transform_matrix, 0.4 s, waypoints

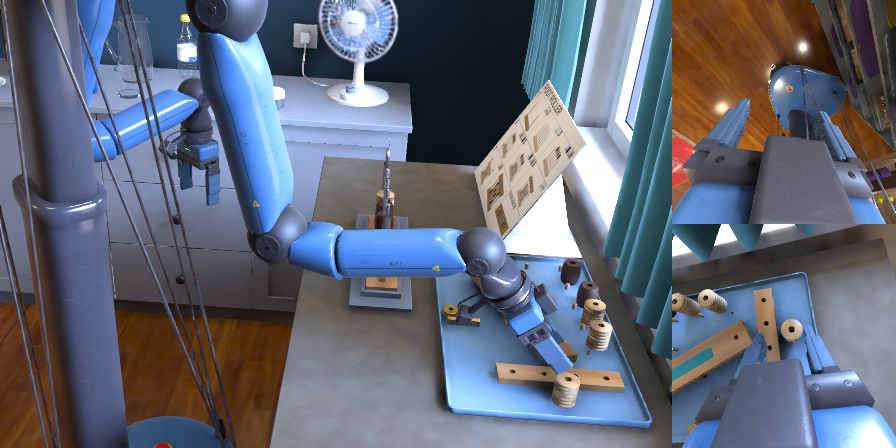R 426 -629 93, 49 -41 -77, -64 -77 -1, 54. L 256 232 64, 0 0 -100, 10 -100 0, 94. Base. Camera -476 -1188 832, 55 69 -47, 80 -60 4
right matrix: 0.584 -0.644 0.495 0.426 -0.497 -0.765 -0.410 -0.629 0.642 -0.007 -0.766 0.093; gripper: 0.054
left matrix: 0.995 0.100 0.002 0.256 0.100 -0.995 -0.004 0.232 0.001 0.004 -1.000 0.064; gripper: 0.094
base: 0.000 0.000 0.000

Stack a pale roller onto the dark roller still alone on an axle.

right matrix: 0.582 -0.647 0.492 0.425 -0.498 -0.762 -0.413 -0.640 0.642 -0.005 -0.766 0.092
left matrix: 0.995 0.100 0.002 0.256 0.100 -0.995 -0.004 0.233 0.001 0.004 -1.000 0.064
